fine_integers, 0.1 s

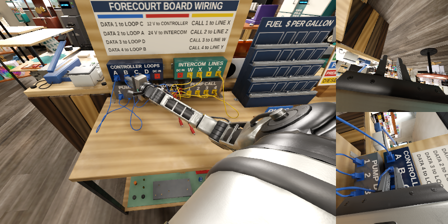R 651 -255 174, 99 15 0, 0 0 100, 13. L 442 330 244, 65 0 -76, 0 100 0, 27. Base. Head -40 43. Camera 99 -52 473, 56 -47 -68, -64 -77 0
65127,-25523,17396,11362,13179,13240,1288,44167,32968,24405,11,24356,-6,2672,0,0,0,-6959,7505

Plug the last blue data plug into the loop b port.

67426,-26634,17395,11495,12980,13049,356,44139,32994,24423,10,24352,-11,2672,11,-6,-1,-6945,7505
